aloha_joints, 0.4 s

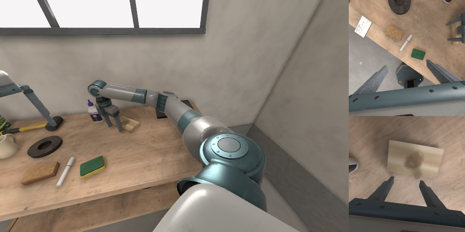R joints 73 40 -63 80 74 -103 120, 699 -324 40, 0 0 -100, -100 -10 0, 84. L joints 114 9 -91 79 -67 97 -109, 603 -33 290, 0 0 -100, 0 -100 0, 128. Torso joints 685. Camera 103 -75 544, 42 -67 -61, -84 -54 0
[1.992, 0.155, -1.582, 1.373, -1.174, 1.702, -1.899, 1.00, 1.280, 0.690, -1.103, 1.400, 1.293, -1.801, 2.100, 0.66, 0.685]

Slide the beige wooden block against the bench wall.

[1.992, 0.155, -1.582, 1.373, -1.174, 1.702, -1.899, 1.00, 1.251, 0.736, -1.105, 1.372, 1.286, -1.755, 1.945, 0.66, 0.685]
